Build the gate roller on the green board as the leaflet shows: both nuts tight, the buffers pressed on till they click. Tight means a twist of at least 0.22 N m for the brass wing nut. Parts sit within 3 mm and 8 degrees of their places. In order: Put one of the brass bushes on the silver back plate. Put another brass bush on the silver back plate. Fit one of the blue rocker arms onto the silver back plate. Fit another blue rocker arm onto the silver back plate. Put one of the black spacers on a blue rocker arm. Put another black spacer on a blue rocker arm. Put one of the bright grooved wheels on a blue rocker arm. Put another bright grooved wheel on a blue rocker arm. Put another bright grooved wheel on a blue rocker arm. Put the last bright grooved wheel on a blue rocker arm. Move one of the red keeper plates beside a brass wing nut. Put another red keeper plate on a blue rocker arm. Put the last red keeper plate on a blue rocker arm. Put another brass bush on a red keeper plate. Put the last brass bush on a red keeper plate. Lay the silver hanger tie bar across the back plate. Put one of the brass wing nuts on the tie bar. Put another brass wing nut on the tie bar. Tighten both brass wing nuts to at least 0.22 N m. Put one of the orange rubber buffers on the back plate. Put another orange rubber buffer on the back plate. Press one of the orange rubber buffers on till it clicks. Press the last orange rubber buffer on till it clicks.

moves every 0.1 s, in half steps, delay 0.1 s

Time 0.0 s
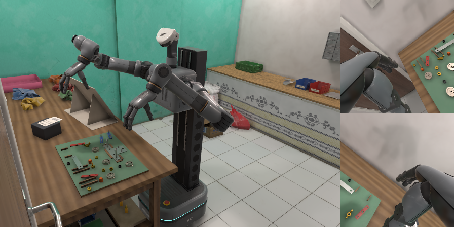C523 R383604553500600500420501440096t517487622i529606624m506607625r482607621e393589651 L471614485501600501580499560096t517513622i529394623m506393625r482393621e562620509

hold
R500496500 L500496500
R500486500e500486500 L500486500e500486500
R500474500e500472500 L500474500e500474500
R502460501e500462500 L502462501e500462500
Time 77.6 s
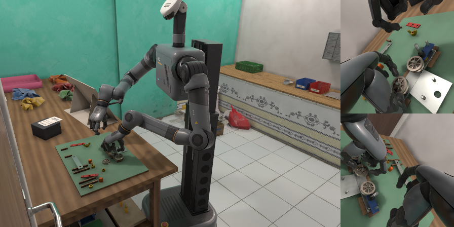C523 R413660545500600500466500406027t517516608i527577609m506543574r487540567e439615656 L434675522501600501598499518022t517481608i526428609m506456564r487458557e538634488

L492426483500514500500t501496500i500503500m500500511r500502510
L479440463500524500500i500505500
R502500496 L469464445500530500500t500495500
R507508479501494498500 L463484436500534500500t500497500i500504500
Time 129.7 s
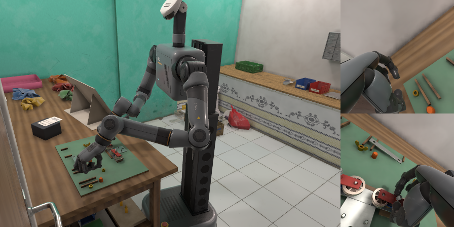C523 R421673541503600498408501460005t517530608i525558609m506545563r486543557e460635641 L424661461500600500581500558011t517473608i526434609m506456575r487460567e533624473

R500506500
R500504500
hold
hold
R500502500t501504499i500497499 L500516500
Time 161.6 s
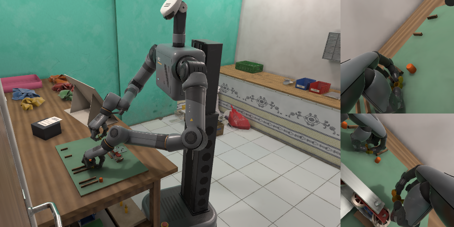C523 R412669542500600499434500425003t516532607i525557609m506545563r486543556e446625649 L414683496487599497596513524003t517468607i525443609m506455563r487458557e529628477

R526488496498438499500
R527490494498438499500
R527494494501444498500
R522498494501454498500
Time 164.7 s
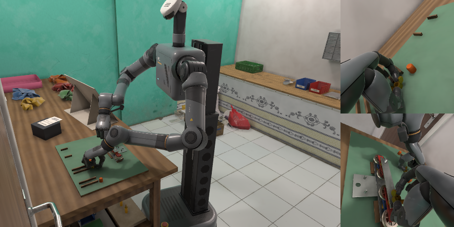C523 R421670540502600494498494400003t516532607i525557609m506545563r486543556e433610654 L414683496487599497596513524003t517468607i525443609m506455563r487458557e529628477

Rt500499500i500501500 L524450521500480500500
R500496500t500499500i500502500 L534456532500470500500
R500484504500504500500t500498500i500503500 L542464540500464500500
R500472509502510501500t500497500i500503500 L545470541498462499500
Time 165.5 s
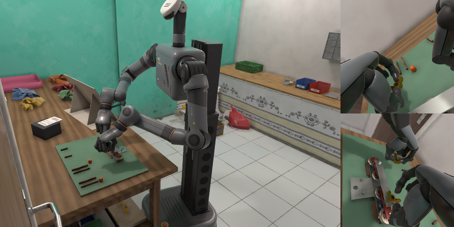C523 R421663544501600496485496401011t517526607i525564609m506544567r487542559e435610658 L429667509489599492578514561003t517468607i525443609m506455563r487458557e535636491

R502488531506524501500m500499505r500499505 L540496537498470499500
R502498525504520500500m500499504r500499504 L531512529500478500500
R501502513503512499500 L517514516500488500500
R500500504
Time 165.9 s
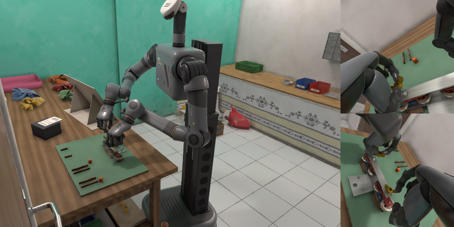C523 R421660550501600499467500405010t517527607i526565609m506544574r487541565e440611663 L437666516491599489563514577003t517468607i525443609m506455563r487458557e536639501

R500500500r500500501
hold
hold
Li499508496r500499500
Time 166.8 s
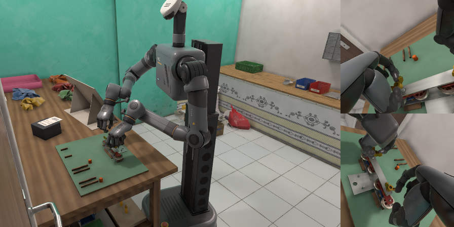C523 R421660551501600500466500406010t517527607i526565609m506544575r487541567e440611663 L438667517491599489561514578003t517468607i525443609m506455563r486457557e536639502

hold
L500502500
L502504501501500498500
L502506501
L500506500
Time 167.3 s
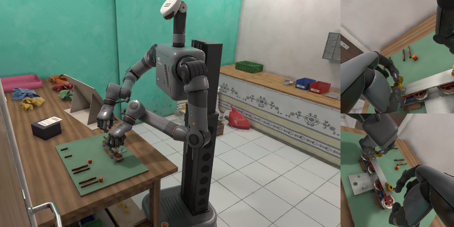C523 R421660551501600500466500406010t517527607i526565609m506544575r487541567e440611663 L438667517492599489562514578003t517468607i525443609m506455563r486457557e537639502

L500506500
L500504500
L500504500
L500506500
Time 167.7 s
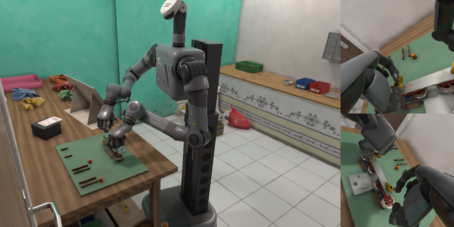C523 R421660551501600500466500406010t517527607i526565609m506544575r487541567e440611663 L438668517492599489562513578003t517468607i525443609m506455563r486457557e537639502

L500506500
L500504500
L500502500
L500502500
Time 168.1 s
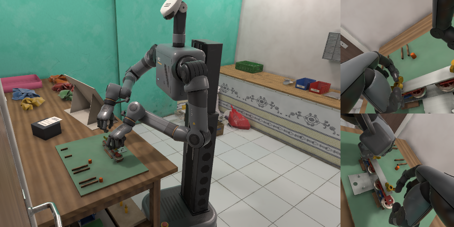C523 R421660551501600500466500406010t517527607i526565609m506544575r487541567e440611663 L438669517492599489562513578003t517468607i525443609m506455563r486457557e537639502

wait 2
L500502500t502496499i500504498
Lt500500501i500501500
Lt500501500i500499500
L500496500t500502500i500498500
L500474500t500502500i500498500e491500496
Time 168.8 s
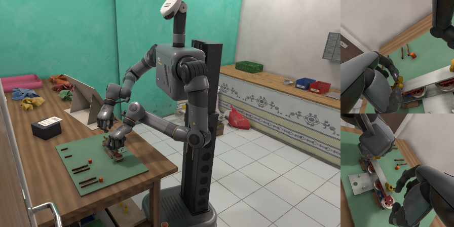C523 R421660551501600500466500406010t517527607i526565609m506544575r487541567e440611663 L438670517492599489562513578005t516470608i525442609m506455563r486457557e537639502

L500452500t500503500i500497500e486500498
L500444500t500504500i500494500m500501504r500501504e484502502
L500448500t501502500m500500506r500501505e482502505
L500468500m500500506r500501505e488502503
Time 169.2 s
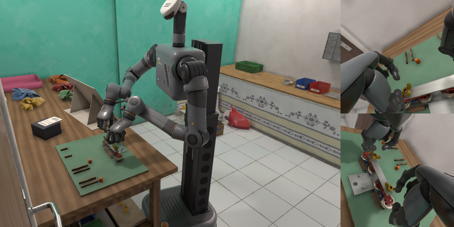C523 R421660551501600500466500406010t517527607i526565609m506544575r487541567e440611663 L438660517492599489562513578010t516473608i525437609m506456566r487458559e535640502

L500488500m500500506r500501505e493500501
Lt500499500m500501505r500501504
Lm500501504r500501504
hold
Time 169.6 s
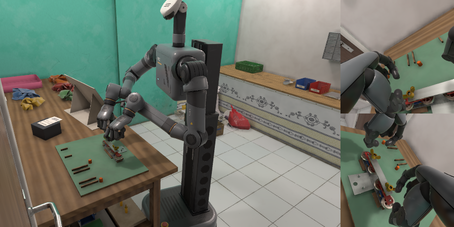C523 R421660551501600500466500406010t517527607i526565609m506544575r487541567e440611663 L438657517492599489562513578011t517473608i526435609m506456573r487459565e533640502

Rt500497504i500504505 Lm500500501
Rt499487513i501517514
Rt500476516i503531515
Rt501470510i503530508
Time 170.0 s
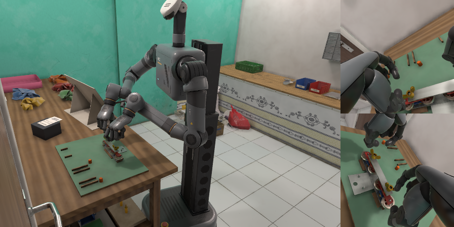C523 R421660551501600500466500406025t516519617i526577621m506544575r487541567e440611663 L438657517492599489562513578010t517472608i526435610m506456575r487460567e533640502

Rt501473502i502521500
hold
hold
hold
hold
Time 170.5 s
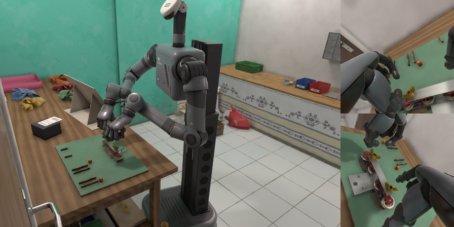C523 R421660551501600500466500406069t517488622i529604624m506544575r487541567e440611663 L438657517492599489562513578010t517472608i526435610m506456575r487460567e533640502

hold
Lt500503504i500496505
Lt499513512i501484514
Lt499528515i502469515
Lt500533510i503470508
Lt501526502i502478499
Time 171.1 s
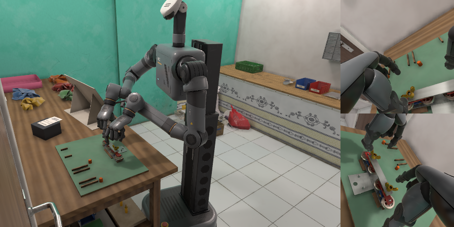C523 R421660551501600500466500406069t517488622i529603624m506544575r487541567e440611663 L438657517492599489562513578043t516493623i528409626m506456575r487460567e533640502

Li501491498
Lt500506499
hold
hold
R500500500500496500500t500502501i500498501 L499498497511500490500t500498501i500502501
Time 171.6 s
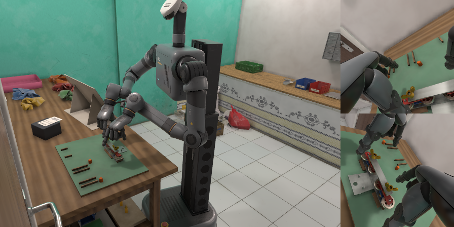C523 R421660551501600500466500406069t517488622i529603624m506544575r487541567e440611663 L438657517492599489562513578071t517513622i529395624m506456575r487460567e533640502

R501498498500492500500t499507502i499492501 L497498497521500481500t500492502i499508501
R499498497500488500500t500511501i499489500 L496498498517500486500t500488502i499511501
R499498497500482500500t500513501i499489500 L500496500t500487501i499512500
R500494496500474500500t500511500i499490500 L502494501500502500500i499511500
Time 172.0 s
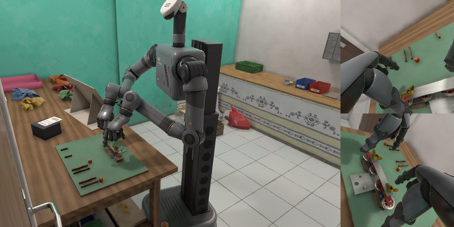C523 R421660550501600500471500404058t517494624i528595626m506544575r487541567e439609663 L438657517501600500562500579060t517507623i528403625m506456575r487460567e531641505

R502492494500468500500t500510500i499488500 Li499512500
R500492496500462500500t500511500i499490500 L500496500500502500500i499512500
R500492496500458500500t500510500i499490500 L500496500t500497498i499511500
R501492494500454500500t500509500i499488500 L500494500500502500500t500492499i499512500
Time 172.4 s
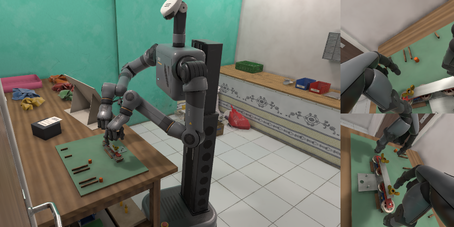C523 R421659550500600500494500400037t517508624i527581625m506544575r487541567e434603662 L438656517501600500563500578043t517497624i527418625m506456575r487460567e531641505

R501492492500450500500t500508500i499487500 L500494500t500489500i499512500
R501492492501446498500t500507500i499486500 L500496500500502500500t500489500i499513500
R502492490501444498500t500509500i500493500 L500496500500504500500t500490500i500506500
R500492489500442500500t500511499i500495499 L500496500t500491500i500506500
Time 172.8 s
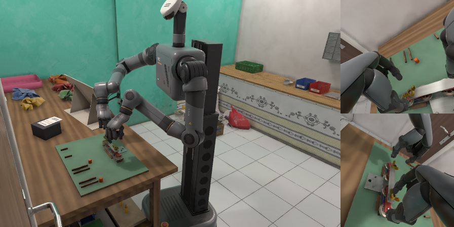C523 R421658548500600500530500405019t517519624i525566626m506544575r487541567e426596657 L438655517501600500564500577025t517486624i525433625m506456575r487460567e530641505

R501494492500440500500t500506499i500497499 L500496500500502500500t500490500
R501494492501438498500i499494498m500500499r500500499 L502498501500502500500t500489500
R502496490501436498500i500499500m500500501r500499500 L502500501500504500500t500499500i500503499
R502496490500436500500t500503501m500500501 Lt500496499i499506498m500500499r500500499
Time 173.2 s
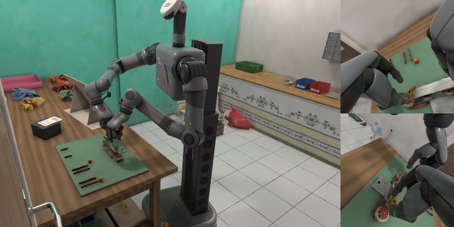C523 R422656546501600500568500427007t517528623i525560624m506544575r487541567e421595647 L438654517501600500565500576010t517474624i525439625m506456575r487460567e531640504

R502498490502436501500 L500502500500502500500t500496500i500499500m500500501r500501500
R500500491502438501500t500504500 L500504500500502500500i500498501
R500502491500440500500t500505499i500496499m500500499r500501499 L500506500500504500500t500499500i500497501m500500501r500500501
R501502492500442500500t500502499i500501500r500501500 L500506500t500496499i500504499m500500499r500499499
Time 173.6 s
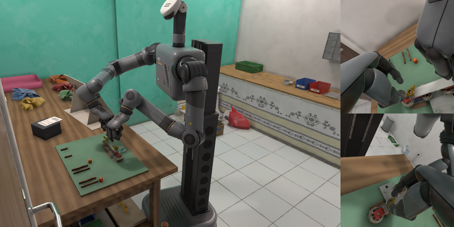C523 R422656544501600500594500467005t517530624i525560625m506544575r487540567e417595634 L438655517501600500567500574005t517470624i525440625m506456575r487460567e531640504

R502504490502442501500e490490437 L502506501500502500500t500499500i500499500m500500499r500499500
R502504490502444501500 L502506501500502500500i500499500
R501504492500448500500 L500506500
R501504494500454500500 L500506500502502501500
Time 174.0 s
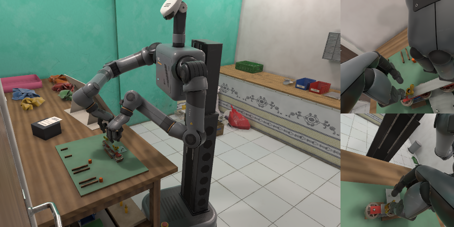C523 R422657542501600500600499509003t517532623i525561625m506544575r487541567e415594621 L438656517501600499569500573004t517468623i525440625m506456574r487459566e532640503

R501504494499456502500 L500506500
R502504494501460503500 L502506501500502500500
R502504494502466501500 L502506501
R502504496500472500500 L500506500500502500500
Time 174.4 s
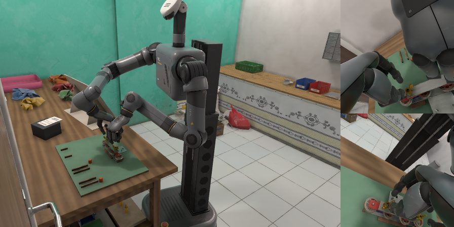C523 R422657541500600500591500541003t517532623i525561625m506544575r487541567e415593612 L438658517501600500569499572004t517469624i525440625m506456574r487459567e533640503

R499502497500478500500t499497500i500502500e497482481 L500504500500502500500t500502500i500497500
R501502498500484500500
R501500498500490500500
L500502500
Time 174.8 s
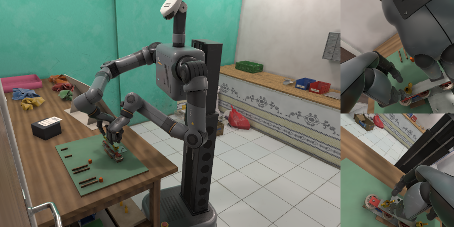C523 R422658540501600500583499556006t517530623i525562625m506544575r487541567e415591607 L438659517501600500570499571006t517470624i525438625m506456574r487459567e534640502

hold
hold
hold
R500518500 L500516500
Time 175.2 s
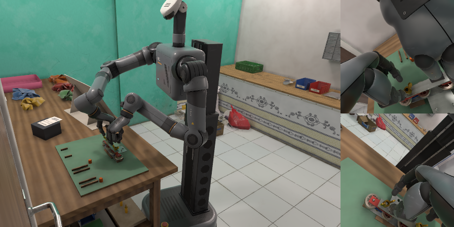C523 R422658540501600500582499558007t516530623i525563625m506544575r487541567e415591607 L438659517501600500570499571007t517470624i525437625m506456574r487459567e534640502

R500536500500504500500 L500532500500504500500
R500534500500520500500 L500532500500520500500
R498518499500542500500 L500520500500538500500e523482453
R498508499499574502500e496508550 L499508497500564500500e526468424
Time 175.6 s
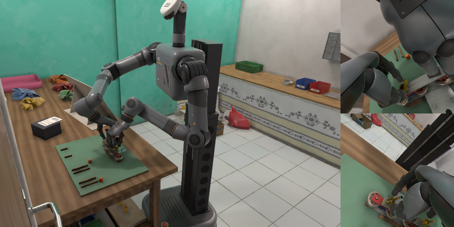C523 R422664540501600501587499549007t516530623i525563625m506544575r487541567e416594607 L438664517501600500577499564007t517470624i525437625m506456574r487459567e536639501

R498502499499596502500 L496502498500584500500e528454405
R497500501500604500500 L496498498502592501500
R497498503498602499500 L496496498502592501500
R497498503498598499500t502503500i500497499 L494496498502588501500t499499500
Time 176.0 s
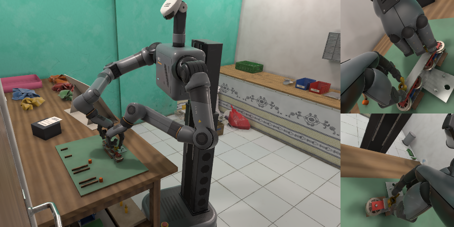C523 R422665540500600501598500482008t516529623i525563625m506544575r487541567e416596621 L438665517501600500600499509008t518471624i525436625m506456574r487459567e541630483

R497498503498594499500t502508499i499492498m500500498r500500497 L494496499502586501500
R499498502498590499500t502512497i499488496m500500497e517496582 L496496500502586501500i500501500
R499498502498588499500m500500497r500500497 L496498500502584501500
R498500504500588500500t502503499i500497499m500500497r500500497 L496498500502586501500t498498499
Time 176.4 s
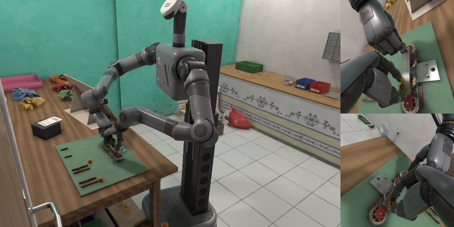C523 R421664540500600501565501424000t516535622i524558623m506544572r487541564e419597639 L437665517501600499585499448009t518472624i525436625m506456574r487459567e537615464

R500502504499588502500m500500497r500500497 L495498502501590498500
R501502503497590501500t501497501i500503501m500500497r500500497e548546549 L495498502501592498500t498498499e421462481
R501504503497590501500t501496502i500504502m500500497r500501498 L496498505503596499500
R501504503497592501500t501495502i501505502m500500499 L499498506503600499500
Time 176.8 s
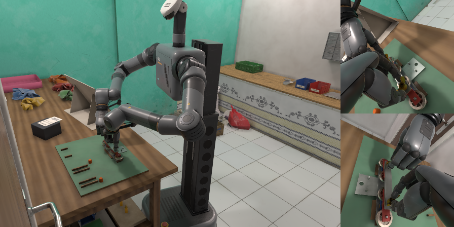C523 R421664541501600501505501400000t516537621i524555622m506544569r487541561e425601651 L437665517501600499536499407008t517471623i525437625m506456574r487459567e522603455

R501504503499594502500i501506502m500500501r500500501 L499498506500604500500
R501506503500598500500t501497501m500500502r500499502 L499498506501608498500
R501502503500600500500t501500500i500501501m500500503r500499503 L501498507501612498500
R501502503501600503500m500500503 L502498505501612498500t500498500
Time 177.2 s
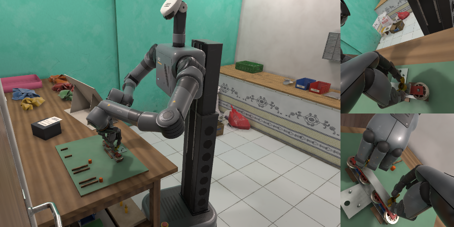C523 R421664541502600500439501421003t515532623i525560624m506544569r487541561e440618652 L437665518500600500461500408008t516471623i525437625m506456574r487459567e504602459

R504500502501592503500r500500502 L503498503498604499500
R504496502501544503500t501501500m500500502r500500502 L501494503498550499500
R500492500501484503500e484488511 L499490502499484497500
R498486499501438503500t501498500i500502500e456456546 L500486500500430500500
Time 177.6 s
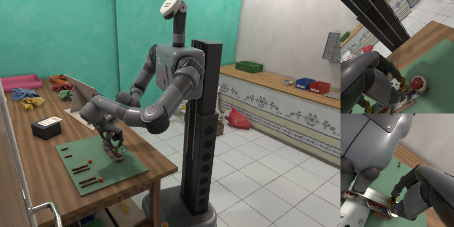C523 R421664542501600499411501455003t516532623i525560625m506544572r487540564e451630642 L437665519500600500421501438007t516470624i525437625m506456574r487459567e489601465

R498482499502412501500 L499484497500400500500
R499480497500400500500i500503500m500500502r500500502 L497482497500388500500t501500500
R500480496501396498500t500499500 L498482495500386500500t501501500
R500484496501394498500 L500486496500386500500
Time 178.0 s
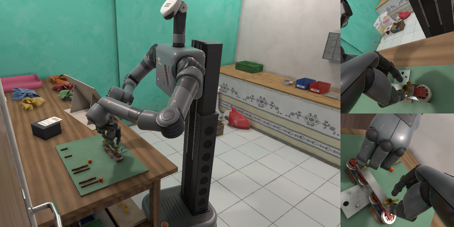C523 R421661541500600501456501410006t516530623i525563625m506544574r487540566e440618652 L436661518501600500482500402006t517469623i525437625m506456574r487459567e504601458

R500488496499396497500 L500490496502388501500t500501500
R499492497499396497500 L502494496501392503500
R499494497499398497500 L503496497501396503500
R502496496499394497500 L503498499501396503500
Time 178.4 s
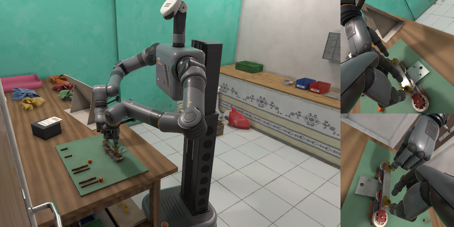C523 R421659541500600501530501405007t516530623i525563625m506544574r487540566e424599651 L437659517502600500559499419007t517470623i525437625m506456574r487459567e523600454

R504496495499390497500 L503498499499394502500
R506496496501388498500 L502498501499394502500
R505496498501386498500 L503500499499394502500
R507498499501384498500 L503500499497394501500
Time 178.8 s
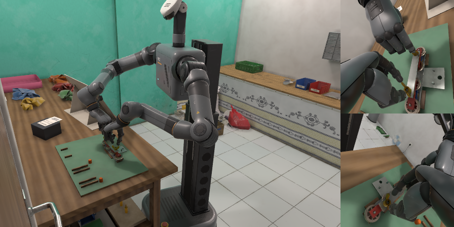C523 R421659540500600500590500456007t516530623i525563625m506544574r487540566e417594635 L437659517502600501599499483007t517470623i525437625m506456574r487459567e536614463

R507500499503384499500 L504500500497396501500
R506500501503384499500 L504500502497396501500
R504502502502388501500e503482414 L503504503496402500500
R502514501502424501500 L503516503496436498500
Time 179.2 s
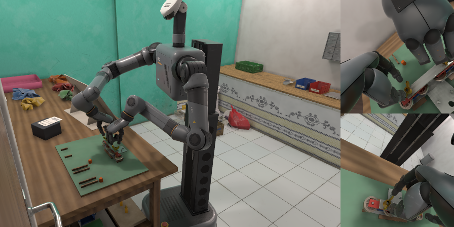C523 R422659540501600500593500538007t516530623i525563625m506544574r487540566e415593614 L438659517501600502583499556007t517470623i525437625m506456574r487459567e535632483

R502528501502472501500 L501528503
R502530501502512501500 L502528501498510499500
R501520498502540501500 L500518500500534500500
R498508499500570500500 L498510499500562500500
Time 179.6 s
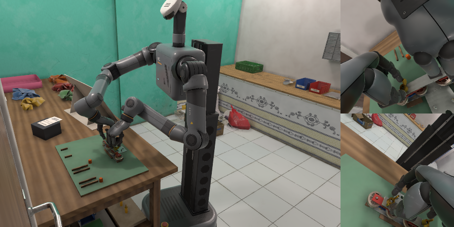C523 R422664540500600501587500550007t516530623i525563625m506544574r487540566e416593607 L438664517501600500576499565007t517470623i525437625m506456574r487459567e533636491

R496502500498594499500e498512575 L496502498500584500500
R497500501498604499500t501499500 L496498498500594500500
R497500501500602500500 L496498498502592501500e507420405
R497500503500598500500 L496498498502590501500t499499500
